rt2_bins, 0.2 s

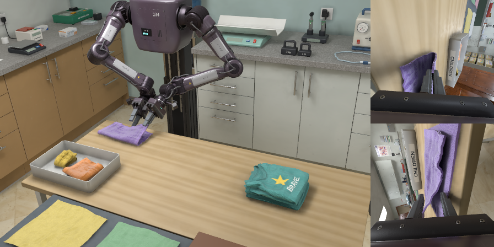R 393 5 42, 93 13 -35, -35 -5 -94, 35. L 431 111 69, 83 -15 -54, 53 -10 84, 3. Base. Camera 1823 1126 985, -76 -44 -47, -47 88 -5

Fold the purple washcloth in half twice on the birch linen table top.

0 131 130 127 128 126 122 173 128 128 128 128 128 128 247 128 128 128
